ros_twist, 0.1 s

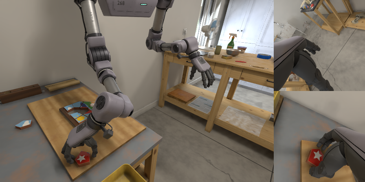R 453 -352 37, 0 0 -100, -19 -98 0, 59, tips 15 10 124, 24 84 125, 5 84 125, -11 40 66, -27 38 59. L 306 321 161, -2 19 -98, -100 -2 1, 96, tips 15 12 123, 26 -105 124, 5 -106 125, -16 -106 122, -40 -102 103. Base. Camera 846 -338 485, -80 39 -46, 42 91 3

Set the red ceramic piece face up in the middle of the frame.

right_twist: {linear: {x: 0.006, y: 0.005, z: -0.010}, angular: {x: 0.00, y: 0.00, z: 0.00}}
right_gripper: {position: 0.060}
right_thumb: {thumb_x: 0.000, thumb_y: 0.000, thumb_z: 0.000}
right_index: {index_x: 0.000, index_y: 0.000, index_z: 0.000}
right_middle: {middle_x: 0.000, middle_y: 0.000, middle_z: 0.000}
right_ring: {ring_x: 0.000, ring_y: 0.000, ring_z: 0.000}
right_little: {little_x: 0.000, little_y: 0.000, little_z: 0.000}
left_twist: {linear: {x: 0.000, y: 0.000, z: 0.000}, angular: {x: 0.00, y: 0.00, z: 0.00}}
left_gripper: {position: 0.096}
left_thumb: {thumb_x: 0.000, thumb_y: 0.000, thumb_z: 0.000}
left_index: {index_x: 0.000, index_y: 0.000, index_z: 0.000}
left_middle: {middle_x: 0.000, middle_y: 0.000, middle_z: 0.000}
left_ring: {ring_x: 0.000, ring_y: 0.000, ring_z: 0.000}
left_little: {little_x: 0.000, little_y: 0.000, little_z: 0.000}
cmd_vel: {linear: {x: 0.000, y: 0.000}, angular: {z: 0.00}}
